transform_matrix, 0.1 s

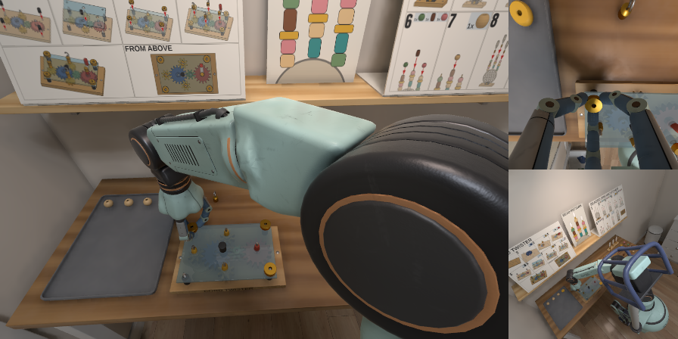R 415 343 58, 1 0 -100, -48 -88 0, 21, tips 0 -18 146, 16 9 146, -16 9 146. Base. Head -3 42. Camera 105 206 518, 74 -4 -67, -5 -100 0
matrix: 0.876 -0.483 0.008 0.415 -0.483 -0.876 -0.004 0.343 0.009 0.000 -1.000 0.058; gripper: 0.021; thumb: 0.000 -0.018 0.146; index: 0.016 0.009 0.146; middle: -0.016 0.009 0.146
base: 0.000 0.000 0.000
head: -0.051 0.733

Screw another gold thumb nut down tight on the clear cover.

matrix: 0.848 -0.530 0.003 0.415 -0.530 -0.848 -0.005 0.343 0.005 0.002 -1.000 0.059; gripper: 0.006; thumb: 0.000 -0.007 0.140; index: 0.004 0.001 0.139; middle: -0.004 0.001 0.139
